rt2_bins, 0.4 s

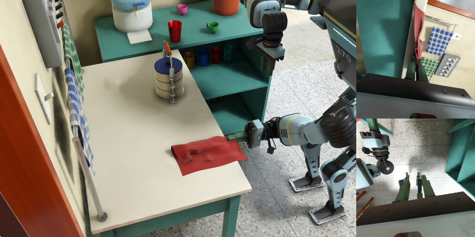R 434 -79 310, -1 0 -100, 18 -98 0, 30. L 636 75 136, 100 -1 1, -1 1 100, 5. Base. Camera 1065 923 1145, -18 -70 -69, -96 28 -3

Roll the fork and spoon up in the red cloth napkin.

0 128 128 128 128 128 128 185 127 130 130 84 129 127 244 128 128 128
